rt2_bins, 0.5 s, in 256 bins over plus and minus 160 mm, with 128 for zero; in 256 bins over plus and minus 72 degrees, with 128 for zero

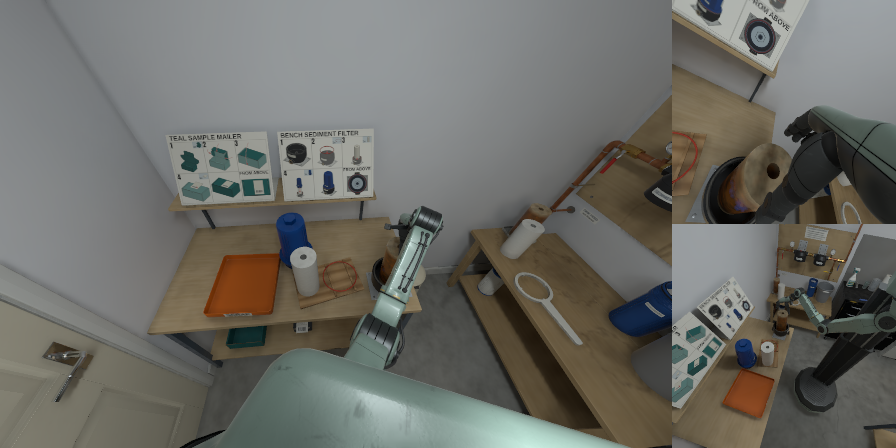R -46 -694 346, 1 0 -100, 6 -100 0, 115, tips 19 -13 147, 27 125 149, 5 126 150, -16 126 146. Base. Head -75 46. Camera 50 -78 1020, 19 -67 -72, -96 -27 0

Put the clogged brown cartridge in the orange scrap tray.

0 126 128 94 128 128 128 29 128 138 129 128 120 129 128 123 128 128 123 128 128 128 128 128 128
